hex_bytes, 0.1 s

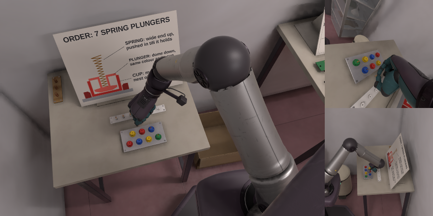R -84 854 406, -6 99 10, -69 3 -72, 0, tips 17 37 107, 19 51 108, 7 43 71, -10 40 63, -21 40 56. Base. Camera 898, -2 88 47, 100 2 0

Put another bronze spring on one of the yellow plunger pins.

87E8637ED8178047FDFFF800800800800800800800800800800800800800800800800800800
